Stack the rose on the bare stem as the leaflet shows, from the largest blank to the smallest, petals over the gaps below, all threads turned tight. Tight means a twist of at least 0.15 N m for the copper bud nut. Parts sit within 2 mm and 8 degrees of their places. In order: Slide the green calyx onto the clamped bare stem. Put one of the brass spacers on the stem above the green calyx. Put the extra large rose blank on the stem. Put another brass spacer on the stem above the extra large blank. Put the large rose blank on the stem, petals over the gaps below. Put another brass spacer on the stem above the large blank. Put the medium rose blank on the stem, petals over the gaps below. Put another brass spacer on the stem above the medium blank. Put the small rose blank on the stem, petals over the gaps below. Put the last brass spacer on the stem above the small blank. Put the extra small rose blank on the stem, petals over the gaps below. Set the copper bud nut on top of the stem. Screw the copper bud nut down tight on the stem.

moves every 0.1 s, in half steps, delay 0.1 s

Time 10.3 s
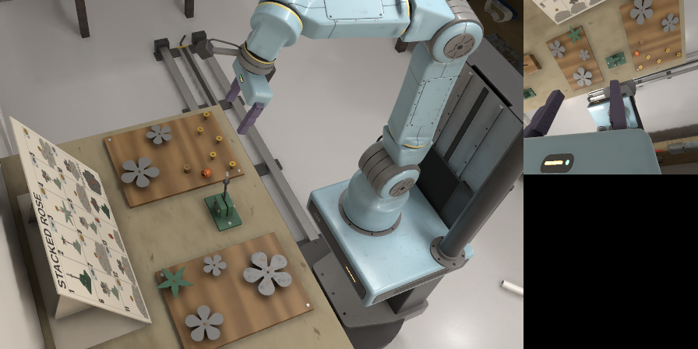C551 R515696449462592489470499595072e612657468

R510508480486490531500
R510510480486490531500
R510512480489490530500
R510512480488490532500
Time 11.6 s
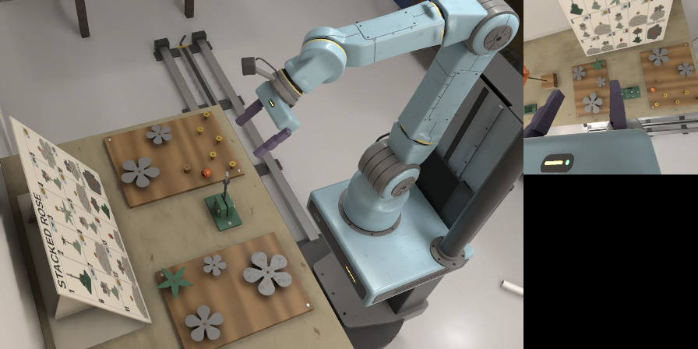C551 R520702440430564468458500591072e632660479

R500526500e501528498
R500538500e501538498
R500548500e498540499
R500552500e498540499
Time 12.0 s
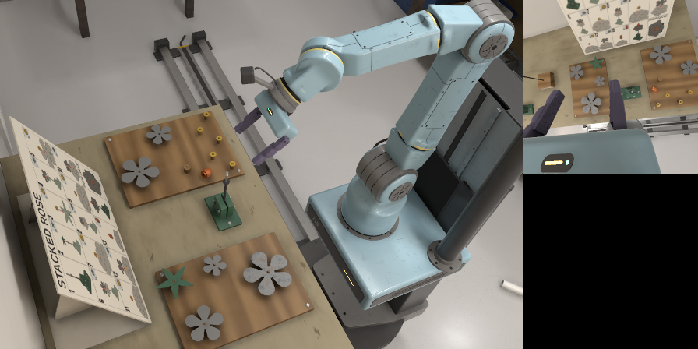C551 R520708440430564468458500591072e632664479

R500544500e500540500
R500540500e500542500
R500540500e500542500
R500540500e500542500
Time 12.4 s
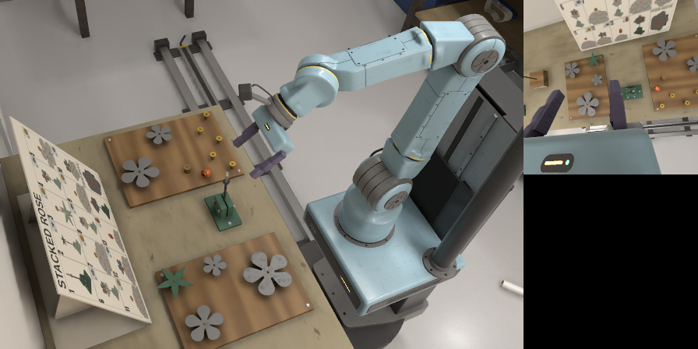C551 R519719440430564468458500591072e632673479

R500540500e500542500
R500542500e500542500
R500540500e500540500
R500540500e500540500
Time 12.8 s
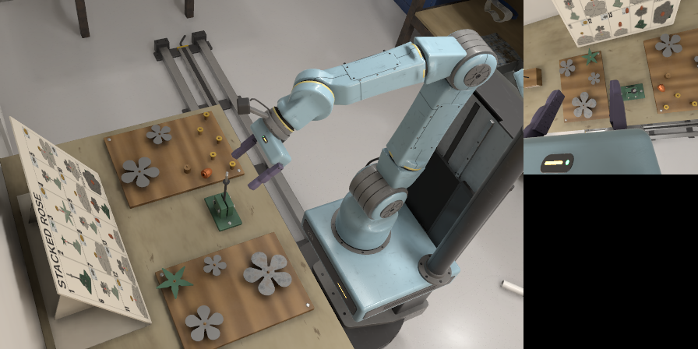C551 R519728440430564468458500591072e632683479

R500540500e500540500
R500540500e500542500
R500534500e500542500
R500528500e502542501
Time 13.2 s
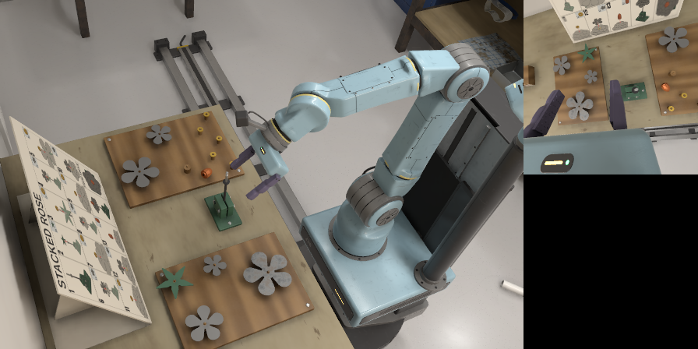C551 R519736440430564468458500591072e632692479

R500516500e502526501
Re500508500
hold
hold
R478508473500494500485
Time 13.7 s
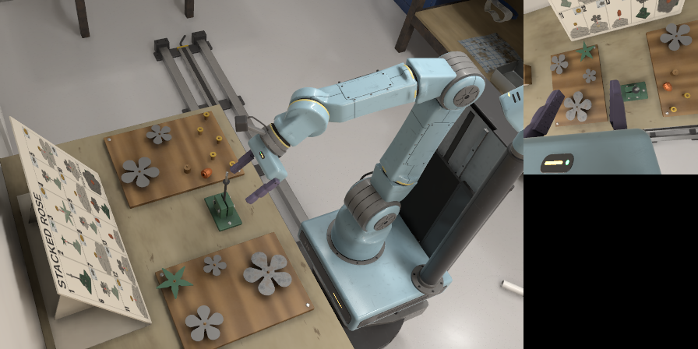C551 R519739440430564468458500591072e632697479

R456518446500486500500
R439532430500476500500
R440538429498470499500
R443544432498470499500
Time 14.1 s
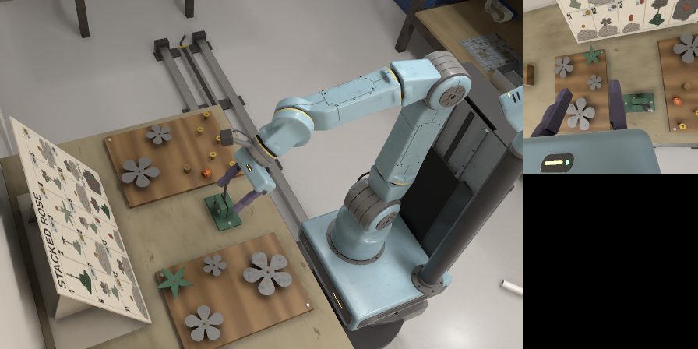C551 R512742431434564462450500586057e621695475

R452546439499472502500
R454548445499472502500
R454552445499472502500
R452556444497472501500
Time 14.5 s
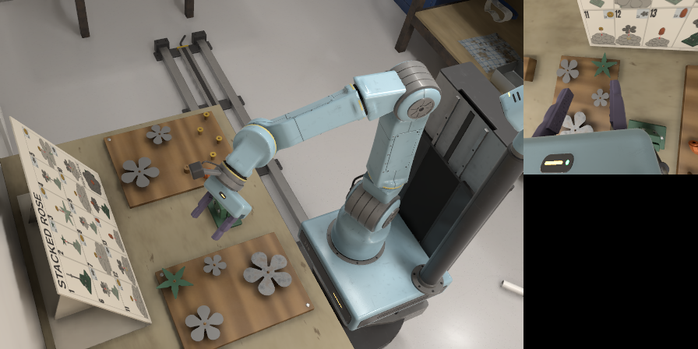C551 R500753417444565448432500574057e603695463

R453562442497470501500e415526420
R454568440500468500500
R458570442500468500500
R463568454497474501500
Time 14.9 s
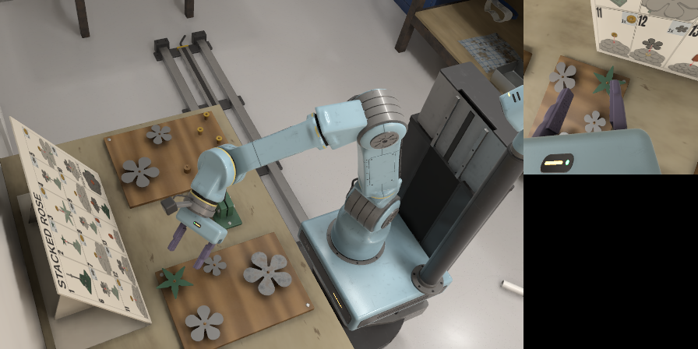C551 R490766404457565437418500557057e585700446

R474560464497484501500
R485542477
R494522490
R499506497
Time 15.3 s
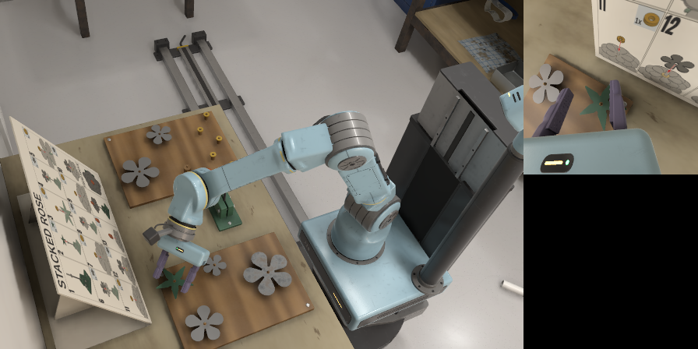C551 R483779396465564431411501546057e572707439

hold
hold
R497514494
R493528487
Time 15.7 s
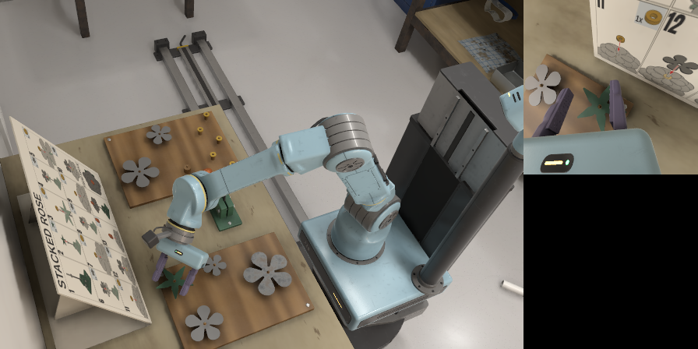C551 R483779396465564431411501546057e572708438

R493530487
R497520494
R499510497
R502502496
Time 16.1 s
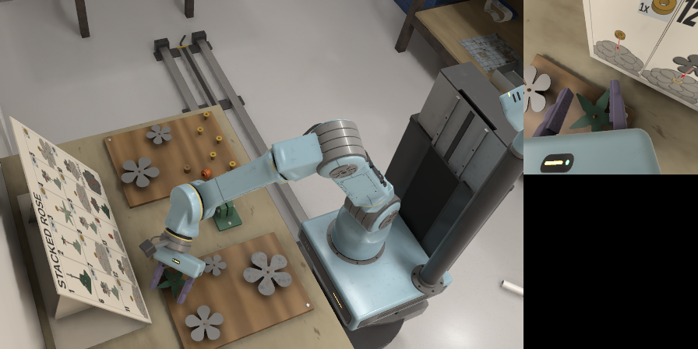C551 R482785394465564431411501546057e569710436

hold
R500500500
hold
hold
R500500500500502500485
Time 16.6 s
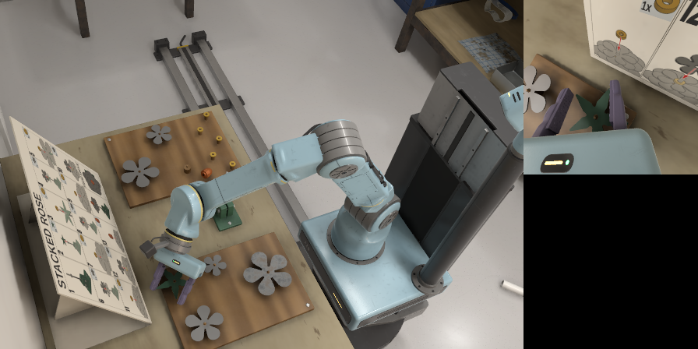C551 R482785393465564431411501546057e569710436

hold
hold
hold
hold
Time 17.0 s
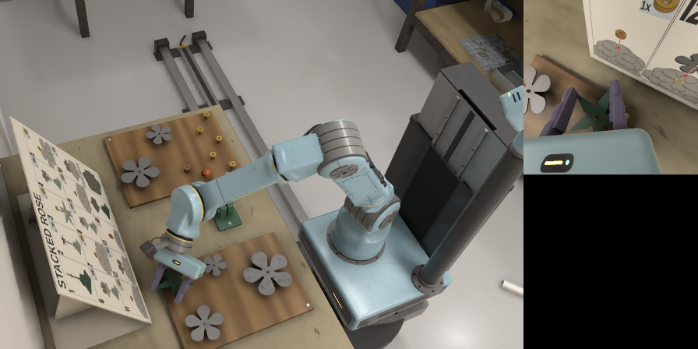C551 R482785393465564432411501546049e569710436

hold
R500498500502500501490
R500492500
R502480501
R504458509500498500500
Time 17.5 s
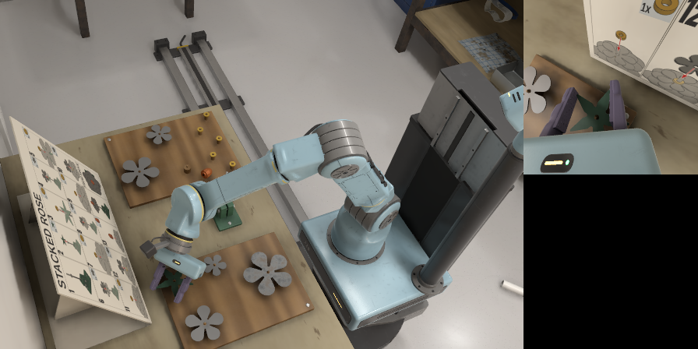C551 R482784393464564432411500546049e569710436

R510440519500494500500
R518428534500492500500
R525428547498490499500
R531430559498488499500
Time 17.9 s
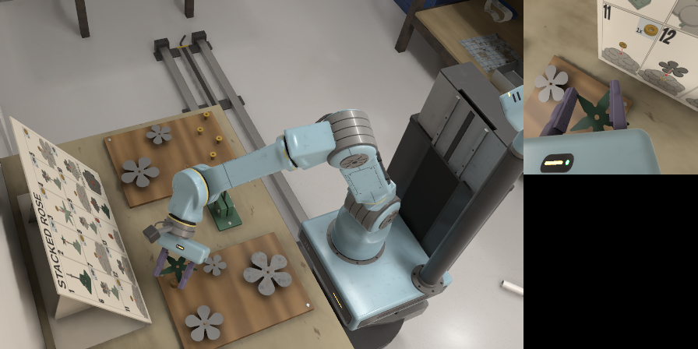C551 R485772397467564431410500543049e575705441

R532436564500488500500
R537442568500488500500
R538446571501488498500
R538452576501488498500
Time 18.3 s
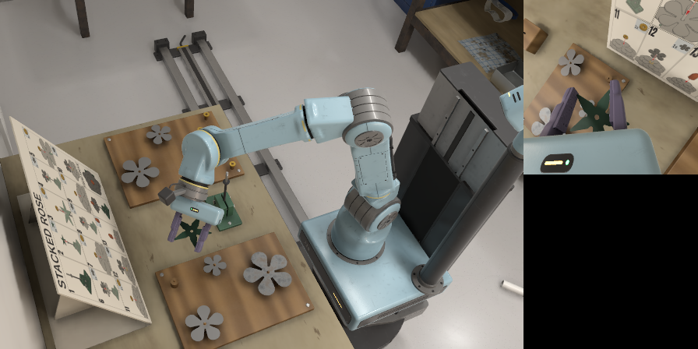C551 R492758411473564428406500535049e583700451

R541456577500488500500
R542462580500488500500
R542470580500488500500
R537486573500490500500
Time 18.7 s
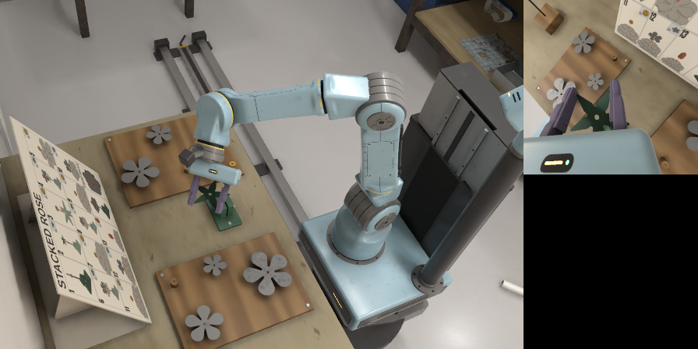C551 R501749428479564426404500527049e590697459

R533500567500492500500
R522514545
R511522522
R503518506
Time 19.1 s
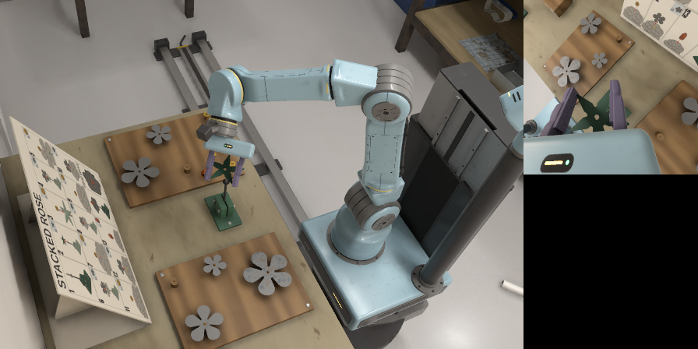C551 R508748441483564425402500522049e594696464

hold
hold
hold
R502504501
R502506501
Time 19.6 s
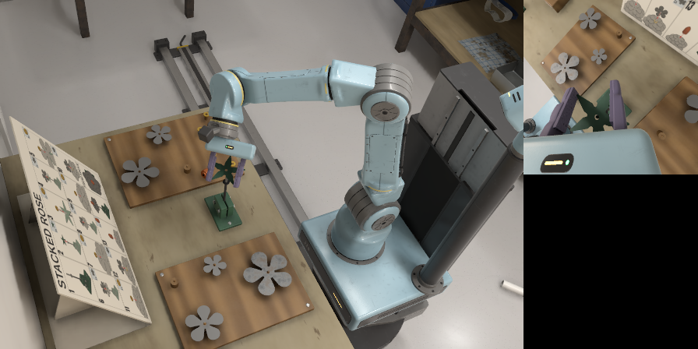C551 R508750442483564425402500522049e593696464

R502506501
R500506500
R500504500
hold
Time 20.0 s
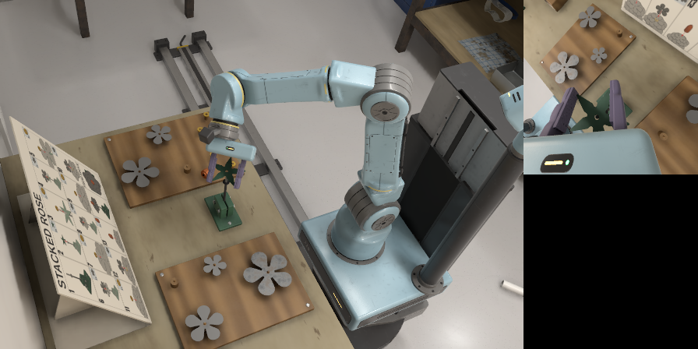C551 R509751442483564425402500522049e593696464

hold
R500504500
R500510500
R500518500
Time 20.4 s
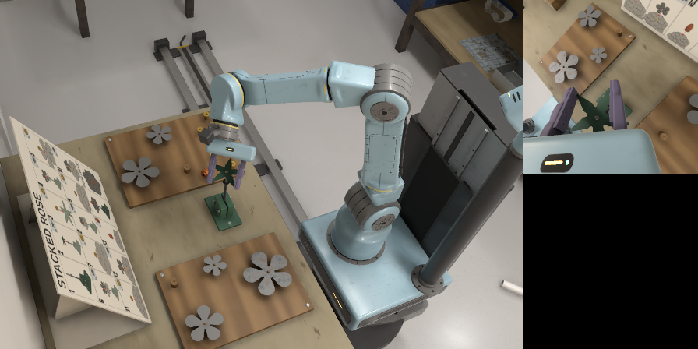C551 R509752442483564425402500522049e593696464

R500526500
R500528500
R498528499
R498530499
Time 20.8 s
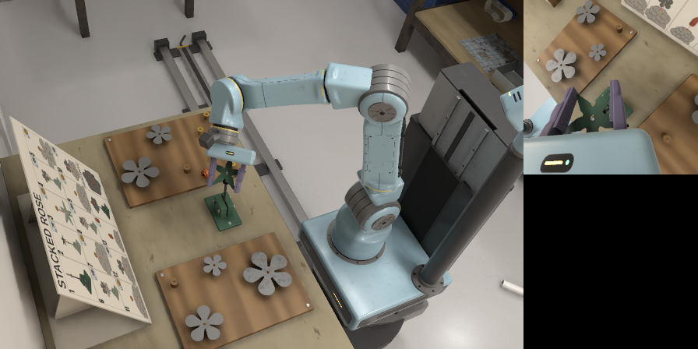C551 R509756442484564425402501522049e592697463

R497532496
hold
R499502497
hold
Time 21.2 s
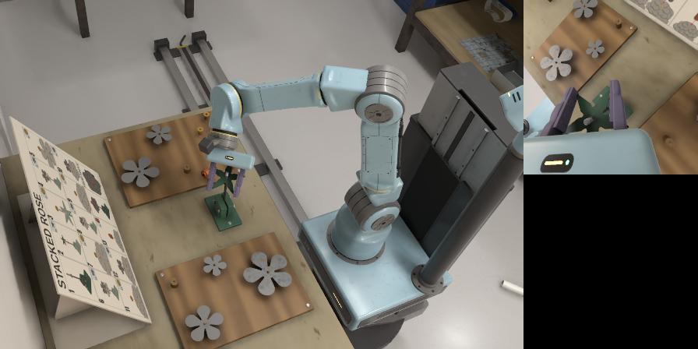C551 R509760442483564425402500521049e591697463

hold
R499500497498500499510
R497500496498500499508
hold
hold
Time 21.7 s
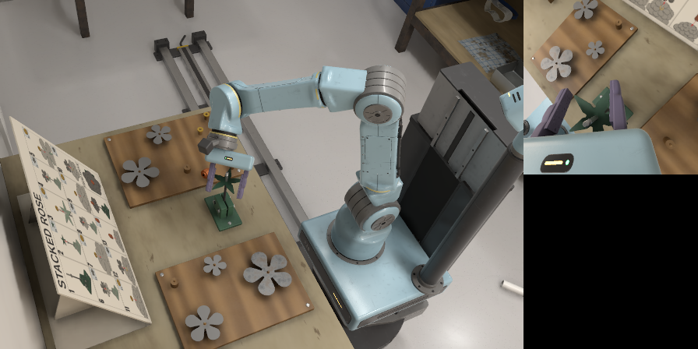C551 R509760442484564425402500521059e590697463

R499498502
R499494502
R500488504500502500500
R507470522503508499500
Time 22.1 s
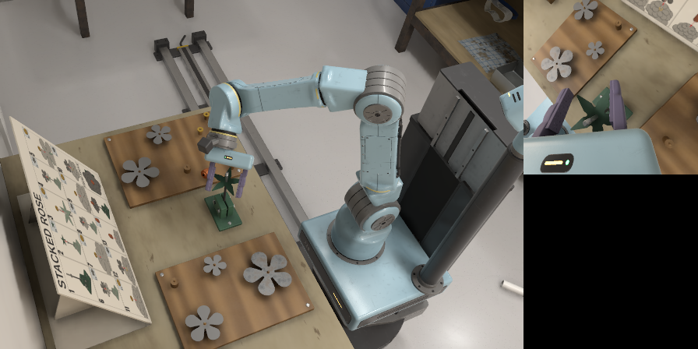C551 R508759442484564425402501522057e590697463

R516458544503514499500
R526474572503522499500
R532500591504528497500
R536522600505530498500
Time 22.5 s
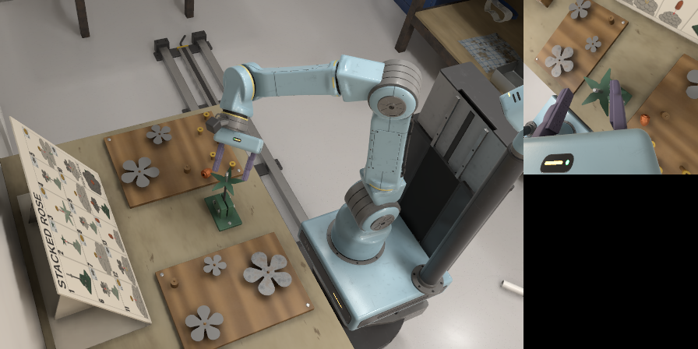C551 R512753454475565428406501534057e598696466

R533536598505532498500
R532546595505532498500
R530554590504530497500
R523562582504530497500
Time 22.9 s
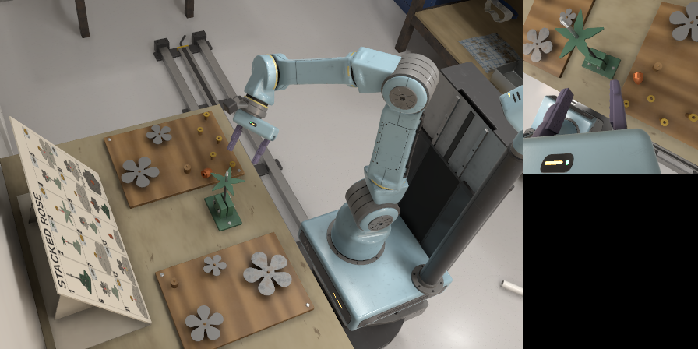C551 R520762475459568438417500555057e606695471

R516568569504528497500
R508564545503518499500
R501552521503508499500
R497530505
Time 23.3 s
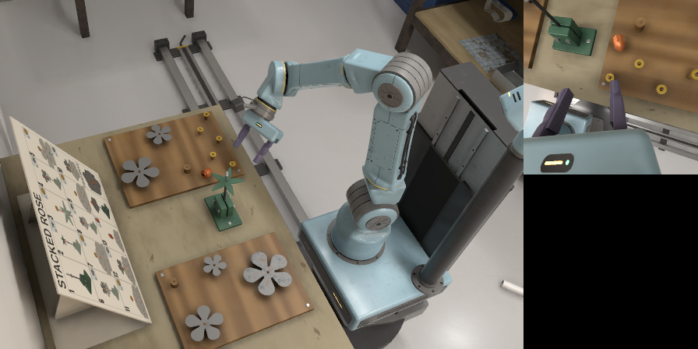C551 R523775487451569447427500568057e602695471

hold
R500500500
hold
R499502497500500500467
R489516487
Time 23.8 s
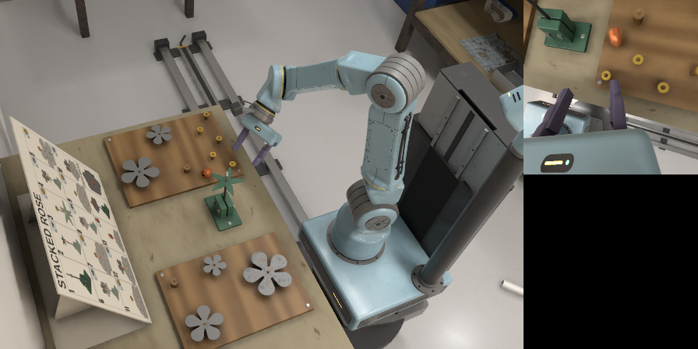C551 R523778488451570448427500569057e599696471

R480530478
R480532478500498500500
R488522485
R494512490
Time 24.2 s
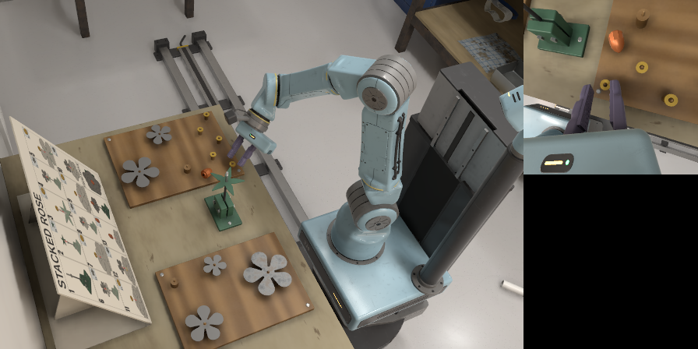C551 R520783484451570448427500568024e593696470

hold
R501500498
hold
hold
hold
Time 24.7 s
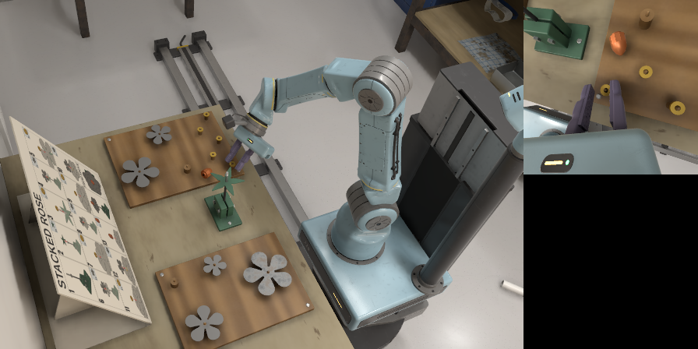C551 R519784483451570447427500568024e592697470

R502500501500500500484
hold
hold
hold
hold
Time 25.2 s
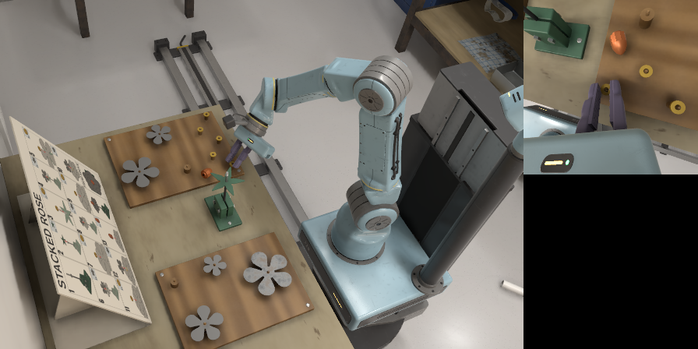C551 R519784483451570447427500568014e592697470

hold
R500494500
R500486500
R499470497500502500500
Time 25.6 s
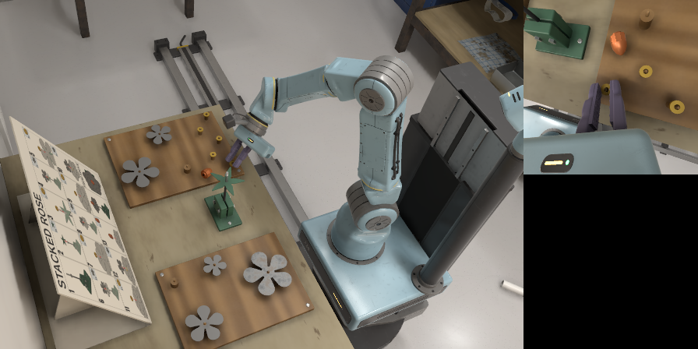C551 R519783483451570447427500568014e593697470

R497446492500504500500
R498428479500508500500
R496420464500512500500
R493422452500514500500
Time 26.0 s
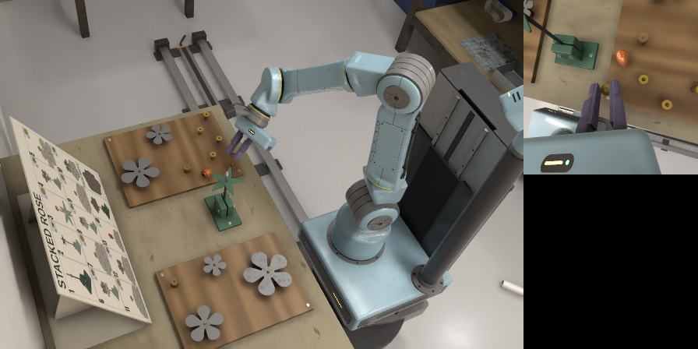C551 R519771480449570450430500571015e604695471

R492424442502514501500
R490430432500514500500
R490438427500514500500
R491450426500512500500
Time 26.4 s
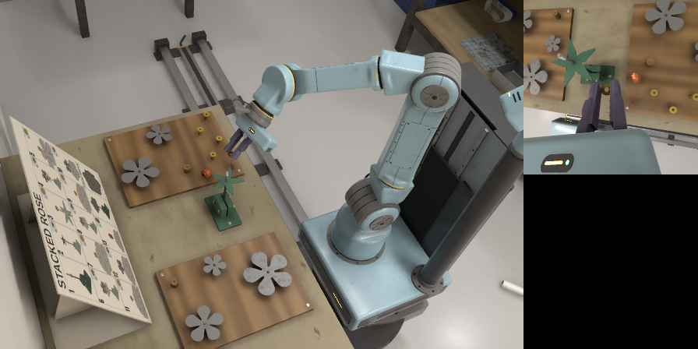C551 R517755467444570455438500578014e620695474

R492464428500512500500
R493482440
R496502460500504500500
R498512479
